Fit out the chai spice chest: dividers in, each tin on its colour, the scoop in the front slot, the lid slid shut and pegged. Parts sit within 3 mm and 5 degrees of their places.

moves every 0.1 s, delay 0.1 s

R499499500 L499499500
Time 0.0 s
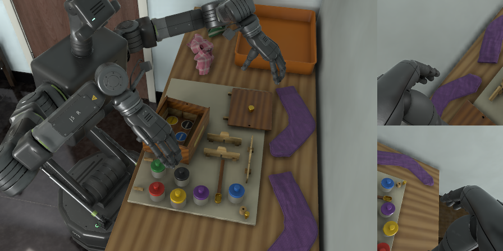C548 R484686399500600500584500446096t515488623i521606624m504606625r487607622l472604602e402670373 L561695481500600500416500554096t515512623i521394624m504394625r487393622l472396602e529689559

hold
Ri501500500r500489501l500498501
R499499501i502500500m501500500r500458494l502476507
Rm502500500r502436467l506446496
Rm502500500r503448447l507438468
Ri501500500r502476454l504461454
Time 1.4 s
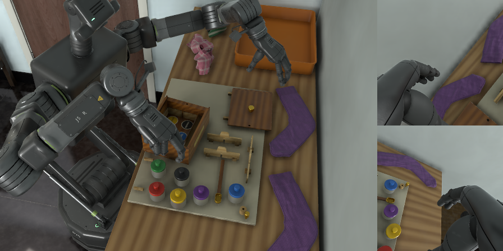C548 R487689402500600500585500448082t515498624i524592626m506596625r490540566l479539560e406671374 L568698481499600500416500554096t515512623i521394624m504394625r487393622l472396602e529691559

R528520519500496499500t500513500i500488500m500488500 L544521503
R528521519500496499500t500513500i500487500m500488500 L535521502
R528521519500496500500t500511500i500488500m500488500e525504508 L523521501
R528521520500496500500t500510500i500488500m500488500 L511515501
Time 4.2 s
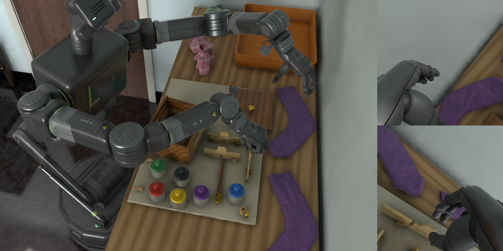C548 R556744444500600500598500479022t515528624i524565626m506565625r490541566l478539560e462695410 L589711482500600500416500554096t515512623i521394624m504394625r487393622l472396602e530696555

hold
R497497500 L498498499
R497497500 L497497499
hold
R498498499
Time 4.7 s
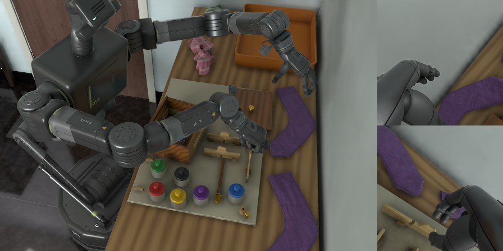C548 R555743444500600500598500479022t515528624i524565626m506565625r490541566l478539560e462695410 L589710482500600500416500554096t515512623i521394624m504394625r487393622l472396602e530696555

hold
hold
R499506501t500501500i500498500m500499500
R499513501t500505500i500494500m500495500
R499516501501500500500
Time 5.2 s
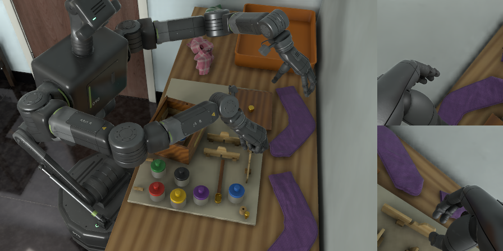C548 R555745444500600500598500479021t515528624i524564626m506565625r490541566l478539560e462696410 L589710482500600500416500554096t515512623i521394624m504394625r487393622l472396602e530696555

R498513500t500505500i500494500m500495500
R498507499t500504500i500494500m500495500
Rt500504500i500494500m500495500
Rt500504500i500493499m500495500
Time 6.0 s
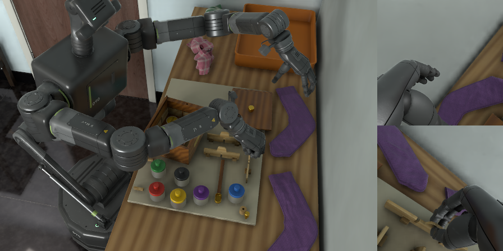C548 R555750444500600501598500478002t515537625i524554626m506554626r490541566l478539560e462699409 L589710482500600500416500554096t515512623i521394624m504394625r487393622l472396602e530696555

Rt502518492i497489496m500493495r500500497
R499496500t502519492m499492495l501501497
R499491500t502519492i497488495m499491495r500500497
R498480500t502519493m499491496r500500497l501500497
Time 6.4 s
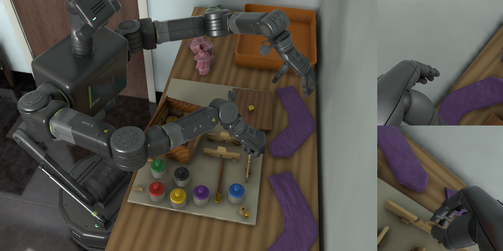C548 R555749444500600501598500478000t515538624i524553626m506553624r490540563l479539557e462699409 L589710482500600500416500554096t515512623i521394624m504394625r487393622l472396602e530696555

R496469500500499501500l500500498
R489458504500499504500r500500497l500500498e499476503
R479454509501499505500l500500498e497472500
R466461515501499506500e493476494
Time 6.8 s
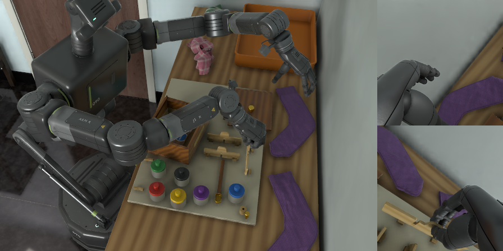C548 R552736446497600501598503479000t515538624i524553626m506554625r490540560l479540554e461693409 L589710482500600500416500554096t515512623i521394624m504394625r487393622l472396602e530696555

R456473519501500506500r500501497l500501498e490483489
R449484522501499506500e489486487
R447490523501499505500e489488487
R447492523501499506500r500501499l500501499e490490489
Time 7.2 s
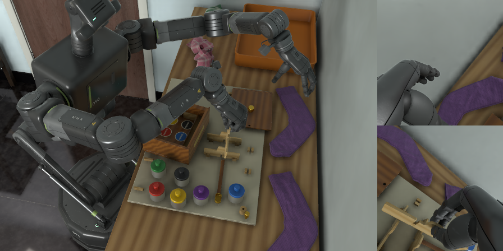C548 R535726454490599502598511481000t515538624i524553626m506554625r490541557l478541552e457684405 L589710482500600500416500554096t515512623i521394624m504394625r487393622l472396602e530696555

R446493524502500506500e492491492
R447493524502500506500e494491496
R446494524501499507500r499501499e495492497
R446495524501499507500e497492500
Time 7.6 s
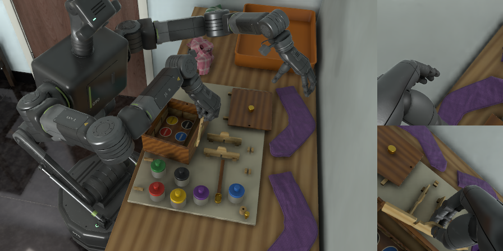C548 R510723465481598504596519482000t515538624i524553626m506554625r490542557l478541551e452679401 L589710482500600500416500554096t515512623i521394624m504394625r487393622l472396602e530696555

R448498523501499506500
R458505519501499506500
R470511513501499507500
R484509507
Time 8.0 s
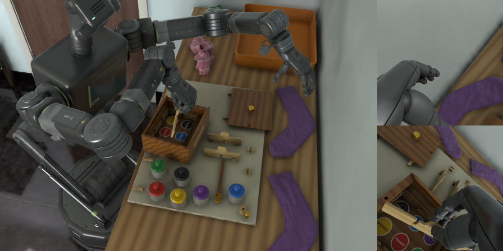C548 R494724472474597504595526483000t515538624i524553626m506554625r490543556l478542551e452677401 L588710482500600500416500554096t515512623i521394624m504394625r487393622l472396602e530696555

R493504502501500502500
hold
hold
hold
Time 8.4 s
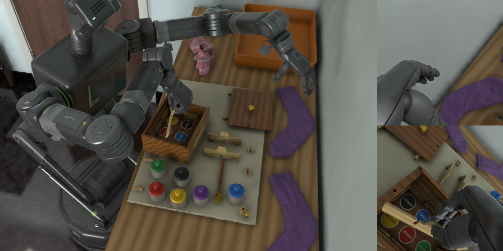C548 R492726474471596505594529484000t515538624i524553626m506554625r490543556l478542551e453678401 L589710482500600500416500554096t515512623i521394624m504394625r487393622l472396602e530696555

hold
R500499500
R500500500
hold
hold
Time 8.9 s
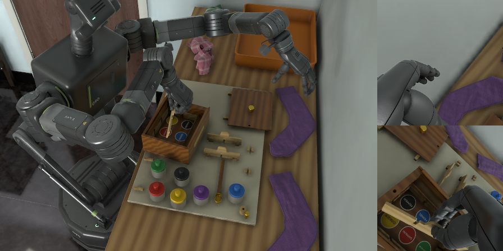C548 R492726474471596505594529483000t515538624i524553626m506554625r490543556l478542551e453679401 L589710482500600500416500554096t515512623i521394624m504394625r487393622l472396602e530696555

hold
R503505499501502505500
R508512497501504511500
R510517497502503515500
R509517498503502516500
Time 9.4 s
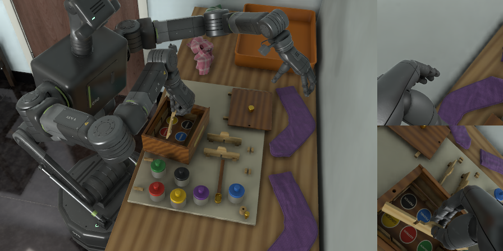C548 R494730473462592508590539481000t515538624i524553626m506554625r490543556l478542551e455682403 L589710482500600500416500554096t515512623i521394624m504394625r487393622l472396602e530696555

R505515497503506513500
R502511495502510508500
R499508495501514503500
R498508495500515501500
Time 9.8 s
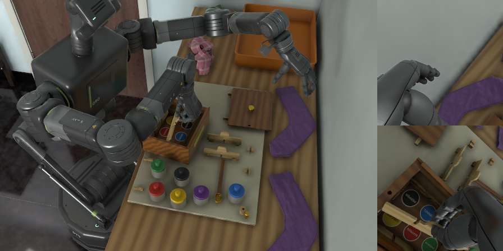C548 R496735472449585514581553476000t515538624i524553626m506554625r490543556l478542551e457687404 L589710482500600500416500554096t515512623i521394624m504394625r487393622l472396602e530696555

R498511497500510500500e499502497
R498513498
R498508499
R499502500
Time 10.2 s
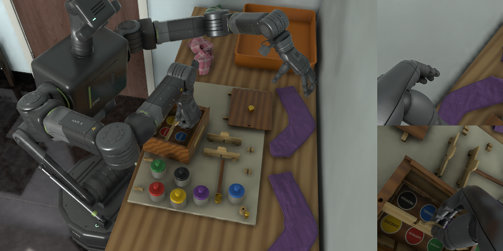C548 R496740471451584522577554465000t515538624i524553626m506554625r490543556l478542551e457688403 L589710482500600500416500554096t515512623i521394624m504394625r487393622l472396602e531696555

hold
hold
hold
R499500500
R498501500499500501500
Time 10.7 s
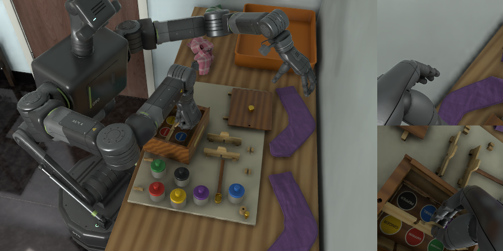C548 R496740471451584521577554465000t515538624i524553626m506554625r490543556l478542551e457688403 L589710482500600500416500554096t515512623i521394624m504394625r487393622l472396602e531696555

R498502500
R499501499
R500501499
R501501499
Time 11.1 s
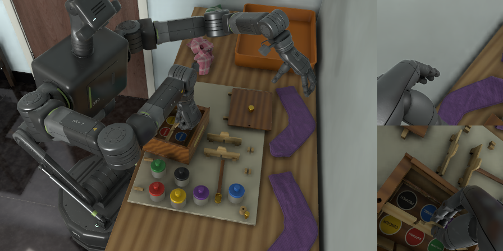C548 R496741471450584521576554465000t515538624i524553626m506554625r490543556l478542551e457689403 L589710482500600500416500554096t515512623i521394624m504394625r487393622l472396602e531696555

R500500499500500499500t504519493
R499499499499500497500
R496497501497500491500
R492496502495500486500
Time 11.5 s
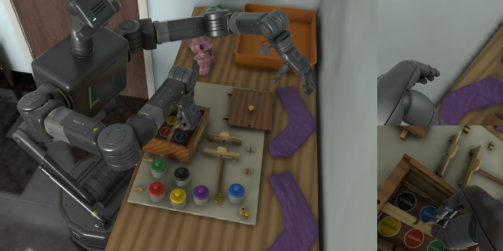C548 R496742471451585520577553464000t515539624i524553626m506554625r490543556l478542551e457689403 L589710482500600500416500554096t515512623i521394624m504394625r487393622l472396602e531696555

R489495503494500483500
R489496504493500482500
R489497504492500482500
R488498504492500482500
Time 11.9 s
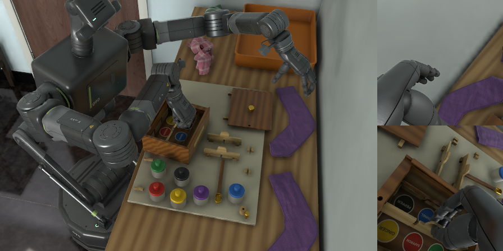C548 R494741472471595513587531461000t515539624i524553626m506554625r490543556l478542551e455684402 L589710482500600500416500554096t515512623i521394624m504394625r487393622l472396602e531696555

R487499504493500481500
R488500504494500483500
R492500502496500489500
hold
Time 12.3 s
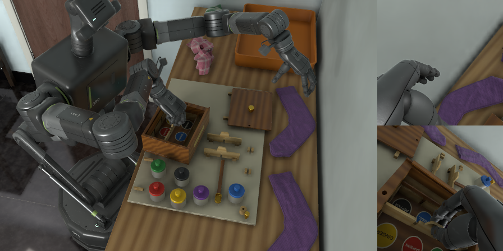C548 R490741473497600502591504459000t515539624i524553626m506554625r490543556l478542551e456679405 L589710482500600500416500554096t515512623i521394624m504394625r487393622l472396602e531696555

R499499500
hold
hold
R497505500500500499500e501500503
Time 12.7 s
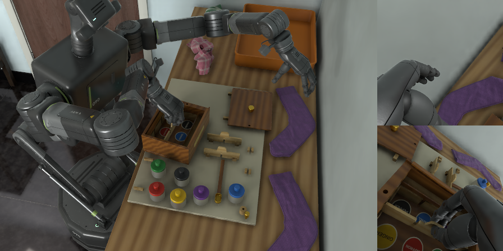C548 R490741474500600501591500459000t515539624i524553626m506554625r490543556l478542551e456678406 L589710482500600500416500554096t515512623i521394624m504394625r487393622l472396602e531696555

R496511501499500498500
R497515500
R498514500
R499509500
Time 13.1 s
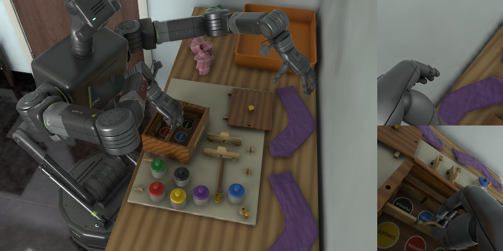C548 R489745474502600500591498459000t515539624i524553626m506554625r490543556l478542551e457679408 L589710482500600500416500554096t515512623i521394624m504394625r487393622l472396602e531696555

hold
hold
hold
hold
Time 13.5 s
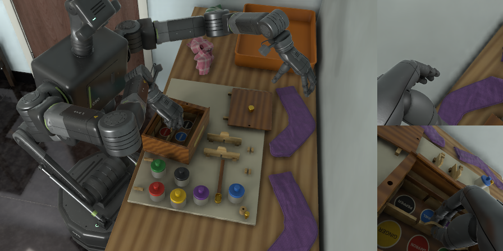C548 R490748474502600500591498459000t515539624i524553626m506554625r490543556l478542551e458681408 L589710482500600500416500554096t515512623i521394624m504394625r487393622l472396602e531696555

hold
Li501500500r500508501l500501501
Li502500500m501500500r500538496l502520507
Lm502500500r502563471l505552499
Li502500500r502555450l507563472
Lr502529451l505543452
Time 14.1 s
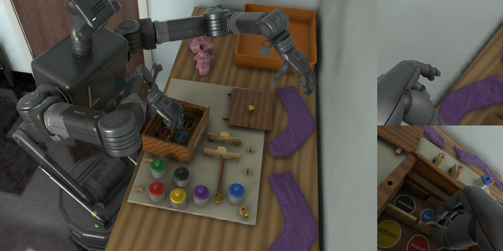C548 R490748474502600500591498459000t515539624i524553626m506554625r490543556l478542551e458681408 L589710482500600500416500554096t515512623i523394624m506394625r489455596l476446602e531696555

Lr501506472
Ll500500481
Lr501499497
Rt501509497i499494498m500495498 L495500499500502500500t500495501i500509501m500506500r500499498l501500498
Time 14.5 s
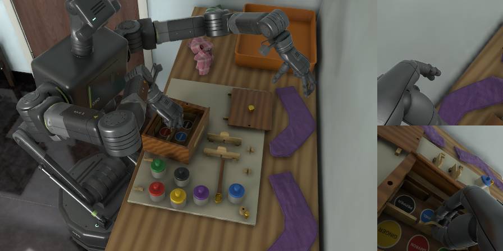C548 R490748474502600500591498459000t515539624i524553626m506554625r490543556l478542551e458681408 L589710482500600500416500554096t515512623i524395624m506394625r490460568l478461561e531696555

Rt500499500i500499500m500499500 L488504497500507500500t500489501i500514501m500511500
R498499500i500501500m500501500 L483507495500511500500t500489501i500514500m500512500
Rt500499500i500502500m500502500 L480508494500512500500t500487500i500511500m500512500
R499497499t500499500i500503500m500503500 L479508494500512500500t500488500i500512500m500512500e498505510
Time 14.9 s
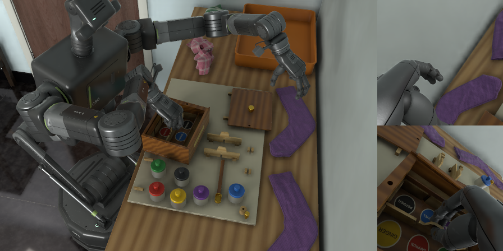C548 R489747474502600500591498459003t515536624i524554626m506555626r490543556l478542551e458681408 L584713481500600500422500563079t515501624i524409625m506405625r490460566l479461560e530698557

R499494499t500498500i500503500m500503500 L479509494500513500500t500487500i500513500m500512500
R499486499t500494500i499508500m500506500r500500503l500499502 L479509494500513500500t500487500i500512500m500512500
R499475500t500495500r500499504l501497503 L478509493500514500500t500488500i500512500m500512500
R499469493t500497500r500498507l501498505 L478509493500514500500t500490500i500512500m500512500
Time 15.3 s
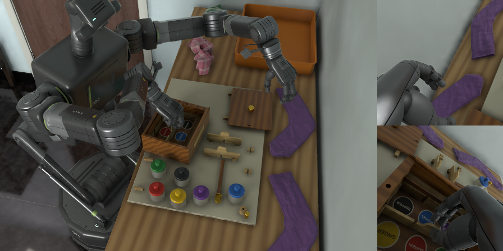C548 R489744474502600500591498459012t515533624i524559626m506560625r490542557l478541552e457680407 L576717478500600500435500576049t515486624i524424625m506420625r490460566l479461560e530700561

R498471480i500501500l501499503 L478509493500514500500t500491500i500505500m500512500
R498478465i500500499r500500504l500500502e472489467 L478510494500513500500t500491500i500505500m500505500
R498486453r500500502l500500502 L478510493500513500500t500497500m500505500
R498491446r500500502 L478509493500513500500t500497500
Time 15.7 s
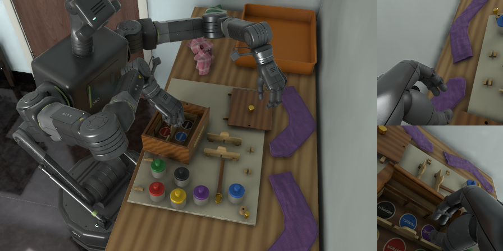C548 R489734464502600500591498459016t515531624i523562625m506562626r490541564l478539556e450674400 L567721476500600500450500587028t515475624i524433625m506432625r490460566l479461560e529704563

R497494444 L477510493500513500500
R496493444r500500502l501500502 L477510493500514500500t500491498i499505499m500504498r500500498l500500498
R494492445500500501500e449507465 L476511493500514500500t500499500i500501500m500501500r500500499l500500499
R489492447e446507469 L475511493500513500500t500494499i500503499m500503499r500500499l500500499
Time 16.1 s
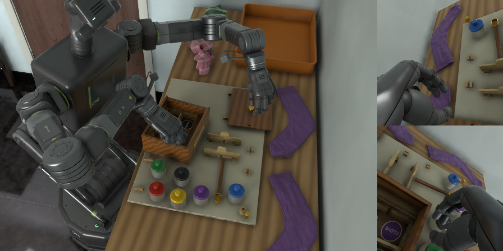C548 R488731439501600500591499459016t515531624i523562625m506562626r490541566l479539559e426678379 L557726473501600500470500596018t515470624i523437625m506436624r490460565l479461559e528707564

R484493447e443509473 L474512493500513501500t500502501i500497500m501499501r500500501l500500501
R478493449 L472512492500513500500e499505500
R473493451 L470514491500514500500
R470493453 L472515492500513500500m500499500
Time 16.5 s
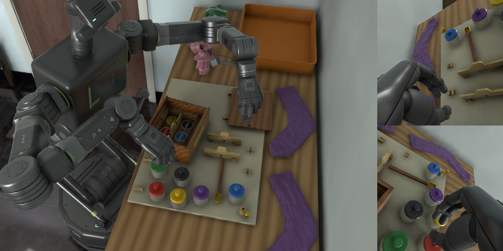C548 R480728418501600500591499459016t515531624i523562625m506562626r490541566l479539559e402682369 L546732470501600500489500599021t515471624i523435625m507435625r490460566l478461560e528710565

R469495453499500501500 L475517493500513501500
R471494454 L480515494500513500500
R472493456 L484514495500514500500
R475494462 L487513496500513500500
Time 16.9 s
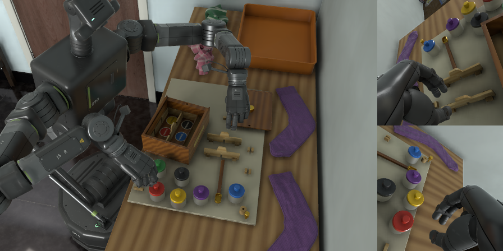C548 R469726401500600500591499459016t515531624i523562625m506562626r490541566l479539559e383687368 L538738467501600500505500600022t515471624i523434625m507435625r490460566l478461560e528713564

R481496473 L490512498500513500500
R489497486 L494509500500510500500
R496498495 L498504501
hold
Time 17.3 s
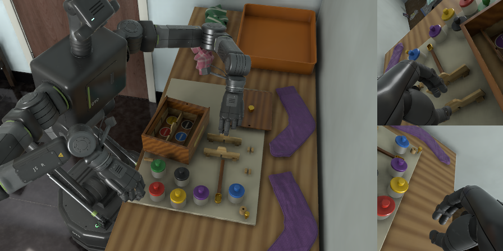C548 R462725391500600500591499459016t515531624i523562625m506562626r490541566l479539559e368692369 L535743466501600500521500598022t515471624i523434625m507435625r490460566l478461560e528716562

hold
hold
L499499500
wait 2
R500498502
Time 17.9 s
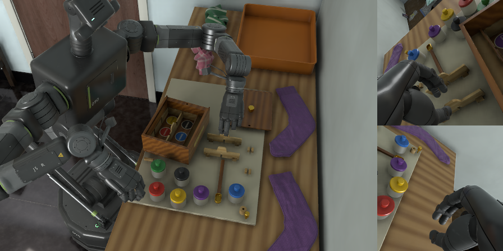C548 R462725391500600499591500459016t515531624i523562625m506562626r490541566l479539559e368692369 L535743466501600500521500598022t515471624i523434625m507435625r490460566l478461560e528716562

hold
hold
hold
L500507501500500501500t500497500i500501500m500502500
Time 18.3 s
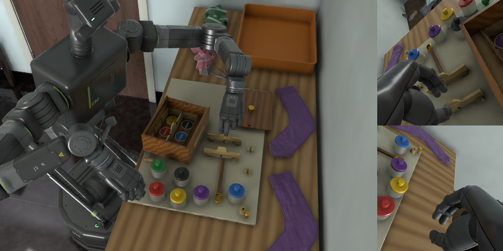C548 R462725391500600499591500459016t515531624i523562625m506562626r490541566l479539559e369692369 L535743466501600500521500598022t515471624i523434625m507435625r490460566l478461560e528716562

L501515502t500495500i500504500m500505500
L501518502t500495500
L500514501t500495500i500504500m500505500
L499508501t500495500i500504500m500505500
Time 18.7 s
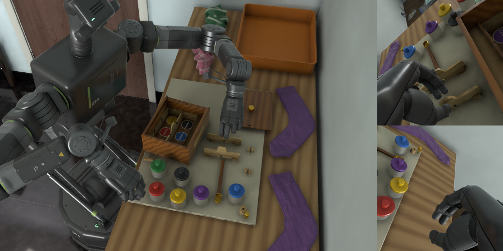C548 R462725391500600499591500459016t515531624i523562625m506562626r490541566l479539559e369692369 L535749466500600500521500598013t515467625i523438625m506439625r490460566l478461560e527718562

Lt500495500i500504500m500505500
Lt500495500i500504500m500505500
Lt500495500i500504500m500505500
Lt500500499i500504500m500501500
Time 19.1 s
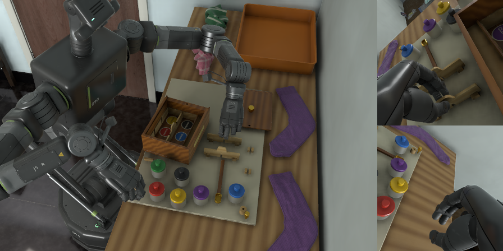C548 R462725391500600499591500459016t515531624i523562625m506562626r490541566l479539559e369692369 L535750466500600500521500598004t515462625i523442625m507444626r490460566l478461560e527719563

Lt500500499i500504500
Li500505500
Lt500492498i500501499m499504498l500500499
L500497500t501484495i499503498m499507497r500500497l501500498
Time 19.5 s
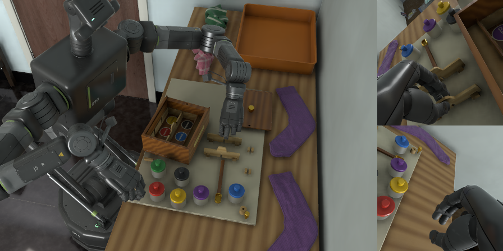C548 R462725391500600499591500459016t515531624i523562625m506562626r490541566l479539559e369692369 L535750466500600500521500598002t515463624i524446626m506445625r490460566l478461560e527719563

L500492500t502477492i498506496m499510495l501500497
L499482501i498509496r500500497
L499470501m499511494r500500497l501500497
L499457500502500499500m499511495r500500497e506478491
